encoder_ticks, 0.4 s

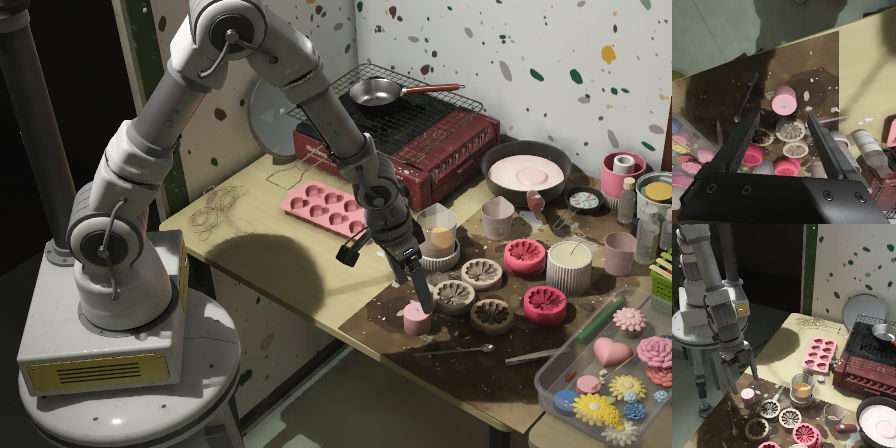R joints 0 30 7 126 3 11 -21, 450 65 83, 22 10 -97, -40 91 0, 70. Torso joints 222. Camera 328 -1160 1179, 1 79 -61, 100 -6 -7
2046,2385,2128,3484,2086,2173,1807,70,222

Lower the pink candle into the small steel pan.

2043,2455,2125,3481,2082,2106,1805,70,222
